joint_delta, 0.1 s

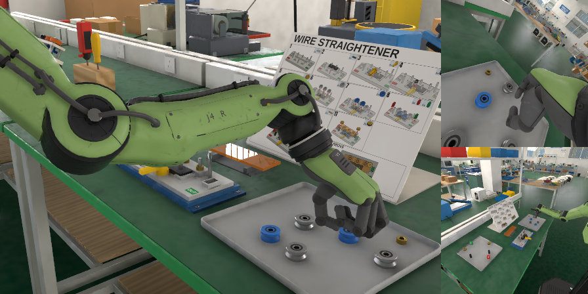R joints 25 37 65 -78 65, 518 -564 44, 0 0 -100, 21 -98 0, 10, tips 17 29 106, 17 65 108, 7 44 74, -10 40 66. Torso joints 732. Base. Camera -78 -849 423, 69 63 -35, 67 -74 1

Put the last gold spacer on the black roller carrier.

R499501502499501499t500499500i500500500m500499499r500500500 B555499486
